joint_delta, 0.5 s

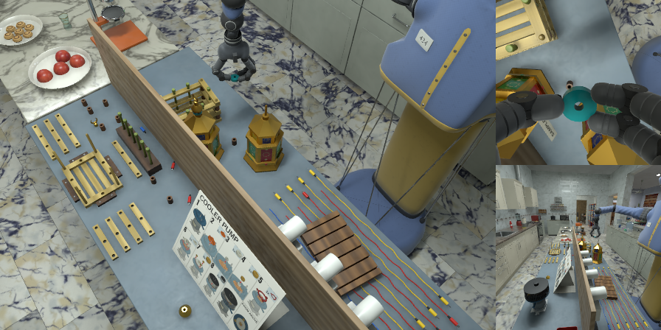R joints 111 68 -112 119 -84 5 -16, 617 -457 1093, 0 0 -100, -91 40 0, 23, tips 0 -25 158, 15 21 160, -15 20 160. Torso joints 819. Base. Camera 1185 537 2202, -30 -47 -83, -85 53 0

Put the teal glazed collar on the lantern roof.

R521385537566511562680485t500503499i500497499m500497498 B500500500
